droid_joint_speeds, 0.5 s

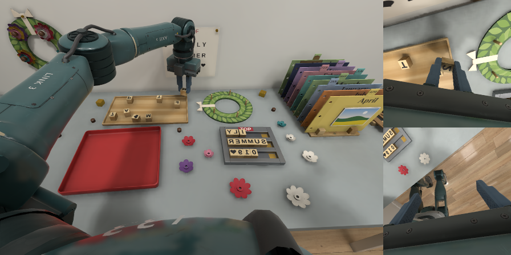R joints -6 131 38 112 -41 96 -139, 318 -269 1134, 0 0 -100, 0 -100 0, 110. L joints 92 23 -100 42 -82 86 -165, 633 263 866, 0 0 -100, -5 -100 0, 23. Torso joints 309. Base. Head 21 46. Camera 105 29 1238, 65 25 -71, 36 -93 0

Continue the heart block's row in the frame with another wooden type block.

[0.00, 0.00, 0.00, 0.00, 0.00, 0.00, 0.00, 0.00, 0.05, -0.01, 0.03, 0.89, -0.06, -0.03, 0.05, 0.85, 0.000, 0.000, 0.000, 0.000, 0.00, 0.00]
